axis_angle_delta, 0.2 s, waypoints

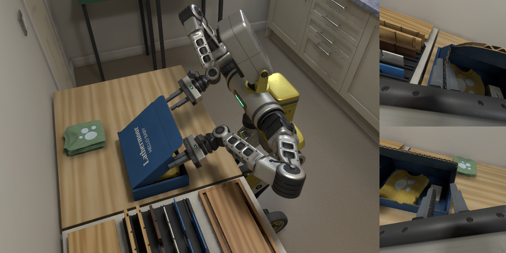R 394 -63 182, 92 9 -37, 23 -91 34, 30. L 474 202 142, 94 2 -33, 4 -100 7, 3. Base. Camera 628 894 1052, -22 -66 -71, -94 33 -2

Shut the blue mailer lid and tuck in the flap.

right position: -0.7 0.9 0.7; rotation: -0.82 -0.05 0.57 7.4
left position: 0.0 0.0 -0.1; rotation: -0.39 0.89 0.24 0.4; gripper: 0.5
base: 0.0 0.0 0.0
